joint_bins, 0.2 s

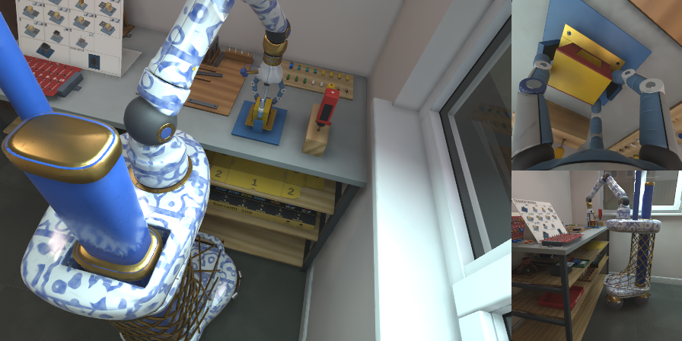R joints 29 36 6 100 -7 49 -19, 471 -198 940, -9 1 -100, 100 0 -9, 81, tips 0 -80 148, 29 15 146, -29 16 145. Torso joints 584. Base. Camera -395 -291 1628, 62 6 -78, 22 -97 10

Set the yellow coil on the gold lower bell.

128 128 128 128 128 127 128 150 128 126 127 121 130 130 133 128 130 128 128 128 128
